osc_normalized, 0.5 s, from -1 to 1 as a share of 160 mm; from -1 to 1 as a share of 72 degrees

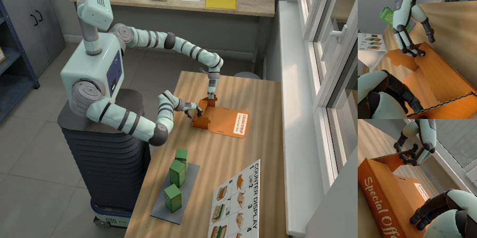R 430 82 50, 24 7 -97, 93 28 25, 29, tips 12 19 104, 18 60 105, 3 61 105. L 512 201 66, 11 -1 -99, 6 100 0, 0, tips 14 -26 91, 17 -37 88, 5 -38 56. Base. Camera 521 -1026 1161, -11 69 -71, 99 13 -2

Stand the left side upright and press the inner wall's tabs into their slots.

[0.049, 0.031, -0.031, -0.005, 0.026, -0.040, 0.25, -0.001, -0.042, 0.010, 0.004, 0.024, 0.006, -0.001, -0.001, 0.001, 0.000, -0.002, -0.006, 0.000, 0.000, 0.000, 1.00, 0.000, 0.000, 0.000, 0.000, 0.000, 0.000, 0.000, 0.000, 0.000, 0.000, 0.000, 0.000]
